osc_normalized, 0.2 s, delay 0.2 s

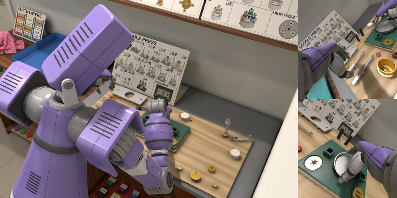R 488 -103 70, 0 2 -100, 99 14 0, 88, tips 14 -5 125, 24 100 126, 6 96 125, -10 42 56. L 468 196 161, 0 1 -100, -91 42 0, 47, tips 15 -16 124, 24 -78 125, 6 -77 125, -10 -41 66. Base. Camera -414 -585 1100, 65 39 -65, 52 -85 1

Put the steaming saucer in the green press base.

[0.001, 0.000, -0.020, 0.000, 0.000, 0.000, -0.53, 0.000, 0.000, 0.000, 0.000, 0.000, 0.000, 0.000, 0.000, 0.000, 0.000, 0.000, 0.000, 0.000, 0.000, 0.000, 0.000, 0.000, 0.000, 0.01, 0.000, 0.000, 0.000, 0.000, 0.000, 0.000, 0.000, 0.000, 0.000, 0.000, 0.000, 0.000, 0.000, 0.000, 0.000]
